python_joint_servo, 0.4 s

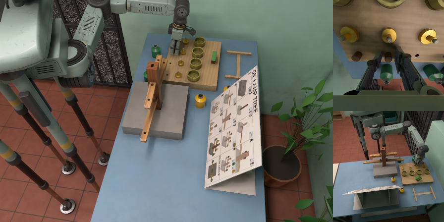R joints -77 98 96 92 83 92 7, 662 303 65, -13 4 -99, -34 -94 1, 33. Torso joints 618. Base. Camera 454 -759 1033, 8 57 -82, 98 -18 -4
arm.servo_j([-1.351, 1.708, 1.674, 1.597, 1.446, 1.606, 0.114])
arm.gripper.move(0.033)
torso.move(0.618)
base.move(0.000, 0.000, 0.000)

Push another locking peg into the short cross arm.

arm.servo_j([-1.354, 1.704, 1.677, 1.604, 1.454, 1.596, 0.110])
arm.gripper.move(0.016)
